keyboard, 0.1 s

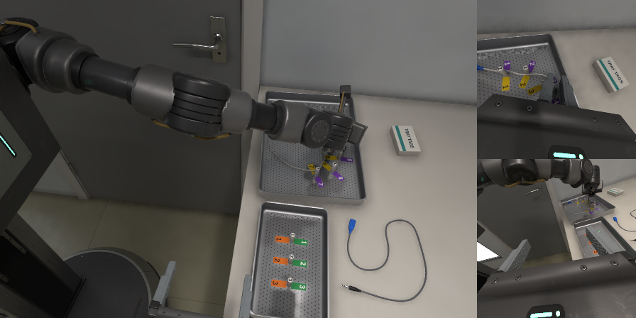R -49 570 205, 14 28 95, 99 6 -16, 110. L 283 722 667, 41 64 66, 85 0 -53, 14. Camera 773, 0 79 61, 100 0 0

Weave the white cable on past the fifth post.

L> a6 r2 s9 k2 e1 j2 z3
